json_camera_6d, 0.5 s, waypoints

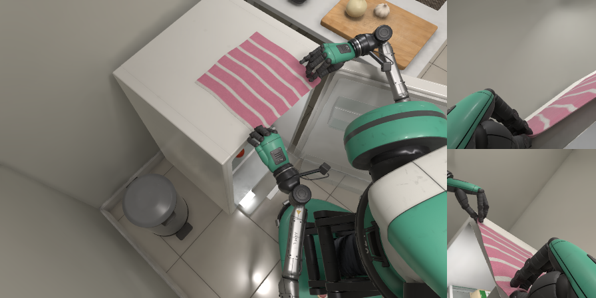R 287 -231 931, -56 49 66, -77 -2 -64, 1, tips 15 35 125, 21 50 125, 4 52 126, -12 49 121, -28 90 109. L 112 -49 861, -34 -42 84, 31 79 53, 0, tips 15 -42 125, 21 -51 126, 6 -50 126, -12 -47 122, -28 -49 109. Camera 1637, -5 -39 -92
{"right": {"position": [0.287, -0.231, 0.931], "rotation": [0.305, 0.869, -0.390, -0.768, -0.018, -0.640], "gripper": 0.001, "thumb": [0.015, 0.035, 0.125], "index": [0.021, 0.050, 0.125], "middle": [0.004, 0.052, 0.126], "ring": [-0.012, 0.049, 0.121], "little": [-0.028, 0.090, 0.109]}, "left": {"position": [0.112, -0.049, 0.861], "rotation": [0.887, -0.440, 0.141, 0.309, 0.791, 0.528], "gripper": 0.000, "thumb": [0.015, -0.042, 0.125], "index": [0.021, -0.051, 0.126], "middle": [0.006, -0.050, 0.126], "ring": [-0.012, -0.047, 0.122], "little": [-0.028, -0.049, 0.109]}}

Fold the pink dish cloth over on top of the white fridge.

{"right": {"position": [0.290, -0.232, 0.925], "rotation": [0.308, 0.868, -0.390, -0.773, -0.010, -0.634], "gripper": 0.000, "thumb": [0.015, 0.045, 0.125], "index": [0.021, 0.047, 0.125], "middle": [0.004, 0.049, 0.126], "ring": [-0.012, 0.047, 0.121], "little": [-0.027, 0.090, 0.109]}, "left": {"position": [0.112, -0.051, 0.857], "rotation": [0.887, -0.440, 0.141, 0.309, 0.791, 0.527], "gripper": 0.000, "thumb": [0.021, -0.087, 0.096], "index": [0.018, -0.023, 0.111], "middle": [0.005, -0.037, 0.118], "ring": [-0.012, -0.047, 0.122], "little": [-0.028, -0.049, 0.109]}}
